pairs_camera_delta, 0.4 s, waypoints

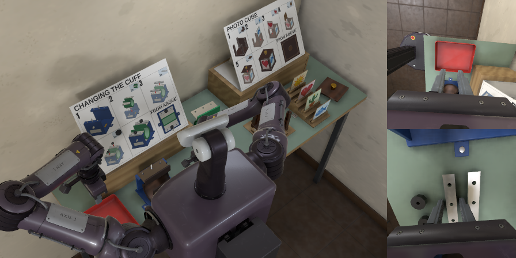R 38 188 1871, -2 64 77, -63 -61 49, 34. L -321 222 1480, -2 64 77, -63 -61 48, 26. Base. Camera 1572, 2 -64 -77

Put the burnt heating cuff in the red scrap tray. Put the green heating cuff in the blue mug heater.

R: position x=+2 y=-52 z=-61 rotation rx=+0.0 ry=+0.5 rz=+0.7 grip=-8 | L: position x=+9 y=-2 z=+7 | base forward=+0 left=+0 turn_left=+0.0
